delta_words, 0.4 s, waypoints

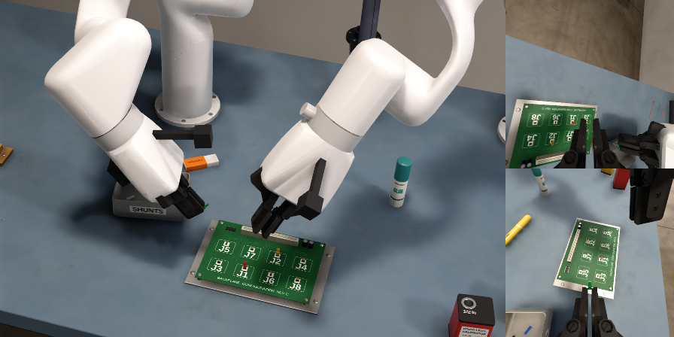R -61 880 920, 61 79 -9, -5 -7 -100, 4. L 58 839 848, -51 82 -26, -86 -51 9, 8. Camera 996, 3 66 75, 100 -4 0

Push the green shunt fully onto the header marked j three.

R right 46 down 3 near 43 tipaway 16 cw 13 tipright 18 close 4 L left 18 away 5 open 1
